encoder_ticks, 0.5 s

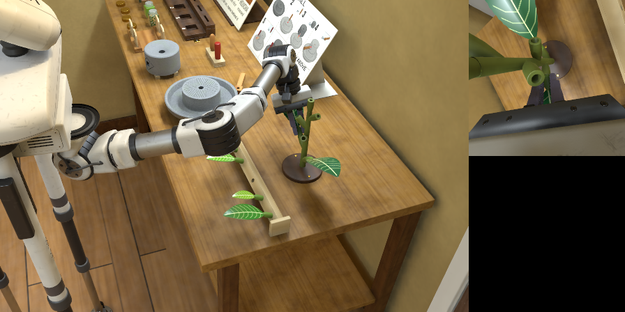R joints 24 107 -94 80 -94 99 151, 847 97 127, 21 -34 -92, -97 7 -24, 13. Torso joints 547. Base. Camera 417 -1002 1088, 16 72 -68, 98 -21 1
2317,3261,978,2961,974,3169,3762,13,547,0,0,2048

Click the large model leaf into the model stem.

2318,3270,984,2967,977,3174,3767,24,548,0,0,2048
